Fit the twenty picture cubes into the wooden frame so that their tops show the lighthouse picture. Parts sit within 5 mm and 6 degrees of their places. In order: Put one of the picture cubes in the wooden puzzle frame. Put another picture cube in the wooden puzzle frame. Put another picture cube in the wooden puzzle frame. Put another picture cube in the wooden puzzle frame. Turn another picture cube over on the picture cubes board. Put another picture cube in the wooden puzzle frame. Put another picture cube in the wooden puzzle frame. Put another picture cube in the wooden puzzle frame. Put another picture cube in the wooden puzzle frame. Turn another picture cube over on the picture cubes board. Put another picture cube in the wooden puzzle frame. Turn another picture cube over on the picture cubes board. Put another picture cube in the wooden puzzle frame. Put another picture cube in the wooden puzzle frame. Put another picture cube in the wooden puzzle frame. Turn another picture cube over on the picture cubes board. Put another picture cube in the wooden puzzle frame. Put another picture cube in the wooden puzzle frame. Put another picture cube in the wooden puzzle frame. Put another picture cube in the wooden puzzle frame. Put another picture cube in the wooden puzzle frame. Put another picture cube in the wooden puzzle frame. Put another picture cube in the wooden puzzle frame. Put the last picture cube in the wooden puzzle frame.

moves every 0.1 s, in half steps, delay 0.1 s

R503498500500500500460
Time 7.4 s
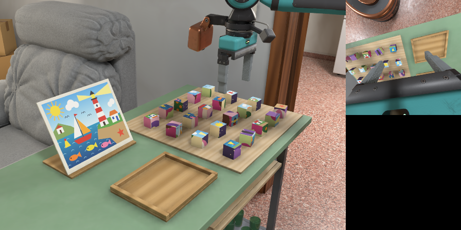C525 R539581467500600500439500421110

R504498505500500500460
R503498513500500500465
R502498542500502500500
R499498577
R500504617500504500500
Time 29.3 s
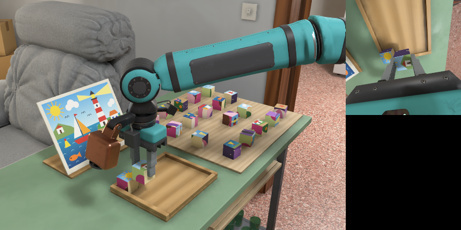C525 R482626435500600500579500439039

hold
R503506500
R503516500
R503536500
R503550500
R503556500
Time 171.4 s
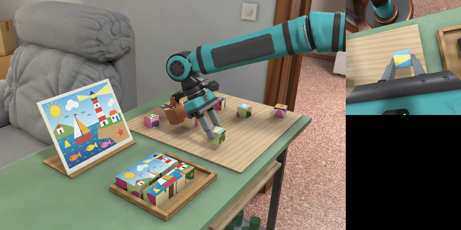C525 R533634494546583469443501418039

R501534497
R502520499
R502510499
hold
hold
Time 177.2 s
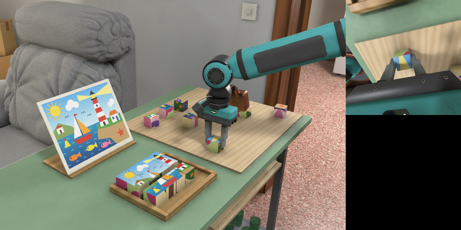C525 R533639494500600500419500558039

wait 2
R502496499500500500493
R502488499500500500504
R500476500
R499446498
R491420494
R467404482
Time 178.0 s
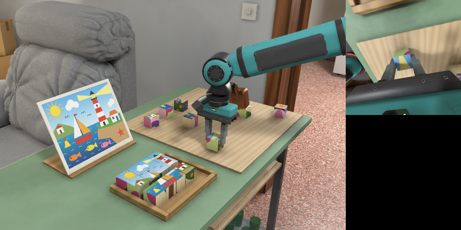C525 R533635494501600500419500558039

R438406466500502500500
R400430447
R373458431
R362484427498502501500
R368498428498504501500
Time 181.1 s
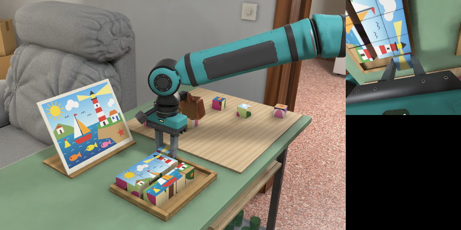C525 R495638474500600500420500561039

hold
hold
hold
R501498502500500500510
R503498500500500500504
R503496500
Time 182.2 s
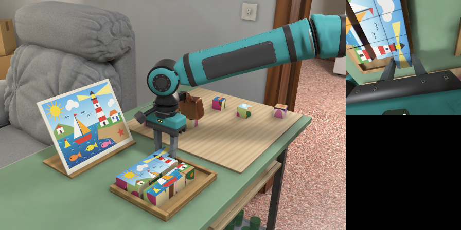C525 R495635474500600500420500561043

R530422533
R556446563500502500500
R578468589
R598486612500504500500
R607494622
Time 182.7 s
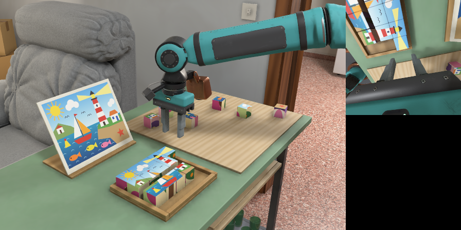C525 R504623485500600500421500561043

R611498626
R614498629500502500500
R614498629503504500500
R614496629
R614498629502504499500
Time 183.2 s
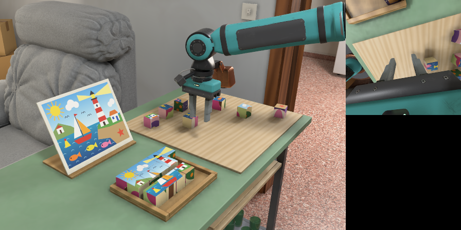C525 R525623510500600499422500563043

R613498630
R613498629502504499500
R614498629
R613498627
R608500623502502499500
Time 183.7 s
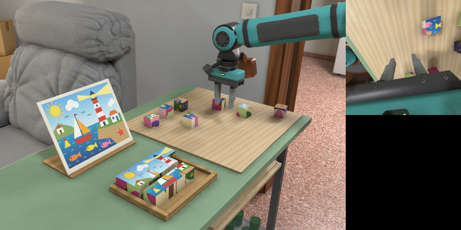C525 R548622536500600499424500564043

R597504612502502499500
R583510595
R562514570
R543520547502502499500
R524520525
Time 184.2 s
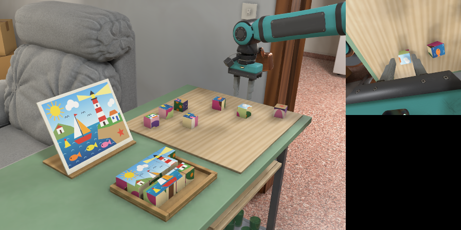C525 R565624555500600499424500565043

R512520511
R505516503
R503512500
hold
hold
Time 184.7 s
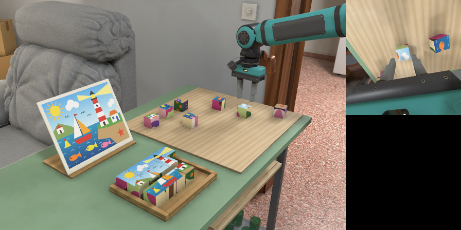C525 R567628558500600499425500566043

R499500498
hold
hold
R502498499
hold
R502498496
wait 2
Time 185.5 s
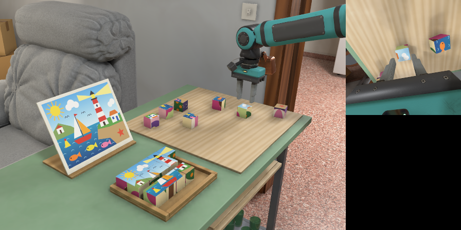C525 R567629558500600500425500566043

hold
hold
R500510497501500502519
R500526497
R500544497
R502554499
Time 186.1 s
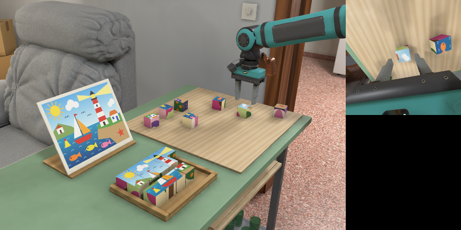C525 R567631558500600500425500566062

R502546499
R502532499
R502514499
hold
hold
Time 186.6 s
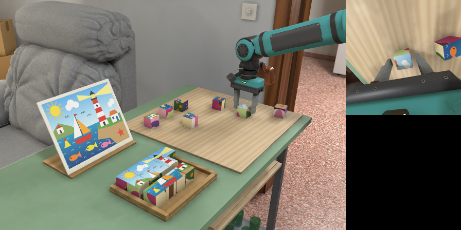C525 R567639558500600500425500566062

hold
R500498497500500500472
hold
hold
hold
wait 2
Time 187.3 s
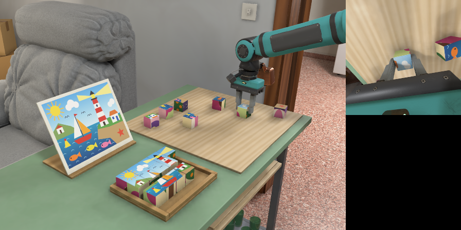C525 R567639558500600500425500566039

hold
R500498500500500500494
R500496500
R502488499
R502476499
R500446494
R494420487
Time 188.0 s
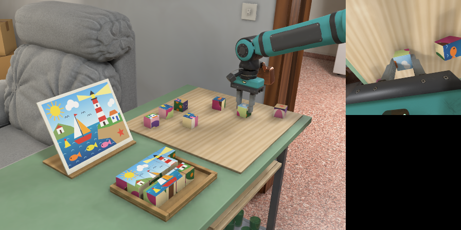C525 R567637558500600500425500566039

R478402466
R460406436
R436430402500498500500
R419456374
R408478355500496500500
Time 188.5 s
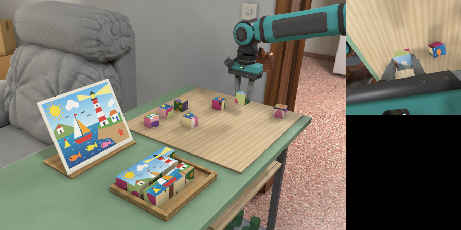C525 R560621547500600500424500565039

R403490348
R401496345498496501500
R400498343498496501500
R401498343
R400500343497496500500
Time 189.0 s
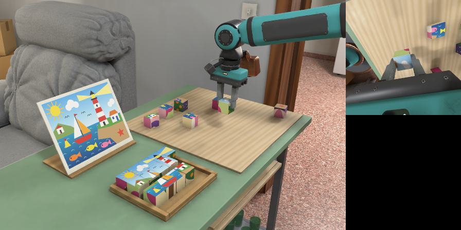C525 R540619517500600501423500564039

R401500343
R400500344498496501500
R401500346498496501500
R405500350
R414504367497496502500
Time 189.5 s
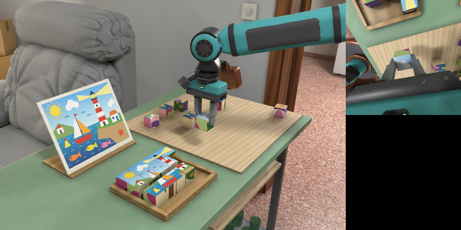C525 R518619484501600501421500562039

R428510386
R447516417
R464518444
R481522469
R493520485
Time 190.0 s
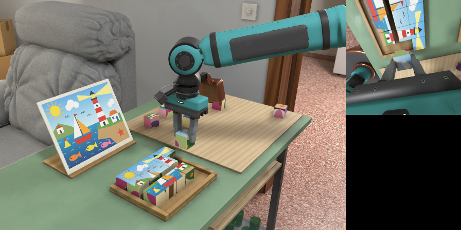C525 R507622467500600500421500561039

R500516493500500500500
R502510499
hold
R501502502
hold
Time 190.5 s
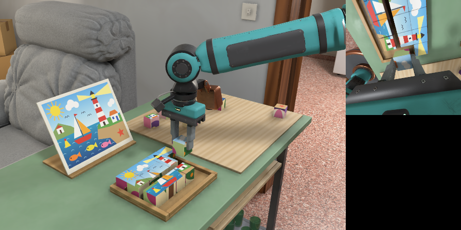C525 R506625466500600500421500561039

hold
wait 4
R504496502
hold
hold
hold
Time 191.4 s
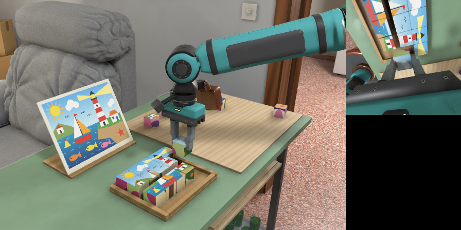C525 R507626466500600500421500561039

hold
R503506500
R503516500
R503532500
R503542500
R502542499
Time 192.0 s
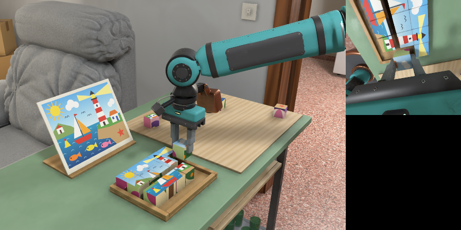C525 R507630466500600500421500561039

R500536497
R499522496
hold
R500506497
R502506499
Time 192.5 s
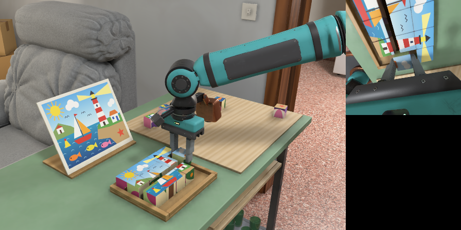C525 R506635466500600500421500561039

R502512499
R501518502
R500516503
R498512504
hold
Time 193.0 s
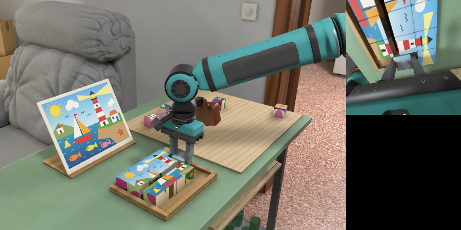C525 R506639466500600500421500561039

hold
R501498502
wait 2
R503498500500498500510
R503498500500498500504
R503492500
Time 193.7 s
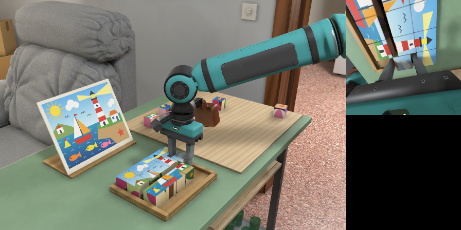C525 R506639466500600500420500560043

R502484499
R503460500
R503432500
R498416511
R492416529500502500500
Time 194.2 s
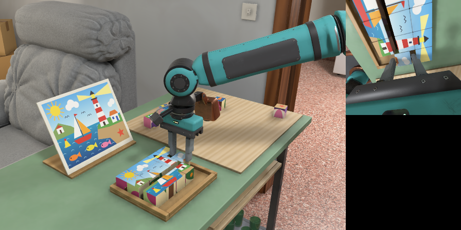C525 R505631466500600500420500560043

R479436561500504500500
R465460599
R455480633500506500500
R448492654500506500500
R445496663500506500500
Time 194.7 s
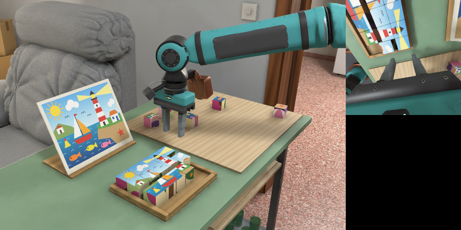C525 R498622486500600500422500563043

R442498667500506500500
R443498668501506502500
R443498666501508502500
R447502654
R454506637501506502500
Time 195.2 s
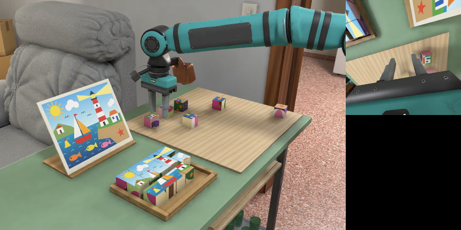C525 R486622518500600499425501566043

R464512608
R477516577501504501500
R486520547
R495520524
R498518510
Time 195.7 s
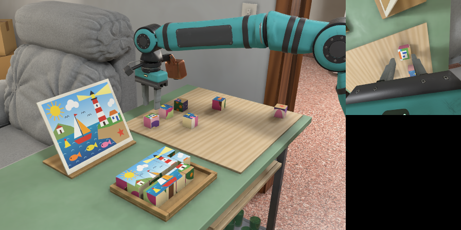C525 R481626534500600499426500567043

R500512503
R501508501
hold
hold
hold
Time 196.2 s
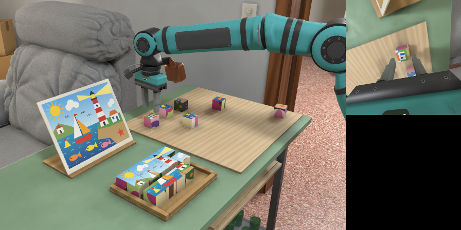C525 R481629535500600500426500568043

hold
R501510499500500500519
R501526499
R501546499
R503554500
R503548500
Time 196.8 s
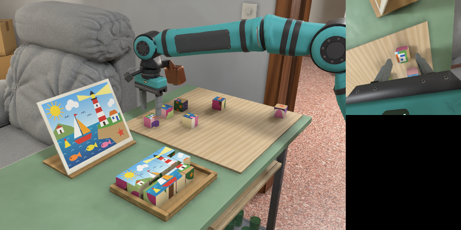C525 R481633534500600500426500568062

R503532500
hold
hold
hold
hold
